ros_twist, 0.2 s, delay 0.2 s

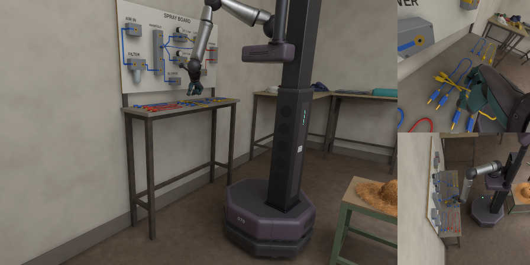R 492 210 831, 36 12 -92, 30 -96 -1, 9, tips 18 30 106, 18 64 108, 6 43 74, -10 40 66, -21 39 59. Base. Camera -670 1207 996, 71 -66 -25, -67 -74 2

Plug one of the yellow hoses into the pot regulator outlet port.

twist: {linear: {x: 0.187, y: 0.003, z: -0.063}, angular: {x: 0.00, y: 0.00, z: 0.40}}
gripper: {position: 0.010}
thumb: {thumb_x: 0.000, thumb_y: 0.000, thumb_z: 0.000}
index: {index_x: 0.000, index_y: 0.000, index_z: 0.000}
middle: {middle_x: 0.000, middle_y: 0.000, middle_z: 0.000}
ring: {ring_x: 0.000, ring_y: 0.000, ring_z: 0.000}
little: {little_x: 0.000, little_y: 0.000, little_z: 0.000}
cmd_vel: {linear: {x: 0.000, y: 0.000}, angular: {z: 0.00}}
